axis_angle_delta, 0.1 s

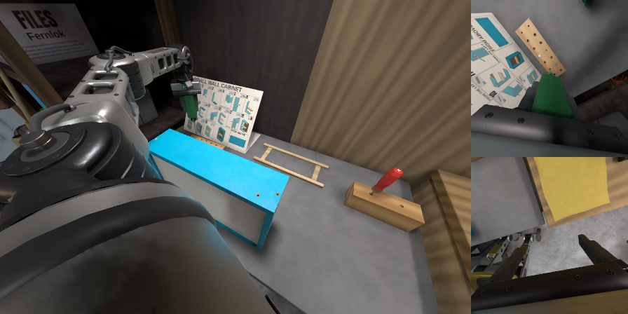R 359 -329 338, 0 -1 -100, 26 -97 1, 110. L 365 695 208, 2 3 -100, -87 49 0, 42. Base. Head 50 44. Camera 93 63 543, 46 55 -70, 77 -64 0

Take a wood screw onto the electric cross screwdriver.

right position: 0.0 0.0 0.0
left position: 0.0 0.1 0.0; rotation: 0.43 -0.70 0.58 0.1; gripper: 3.1
base: 0.0 0.0 0.0
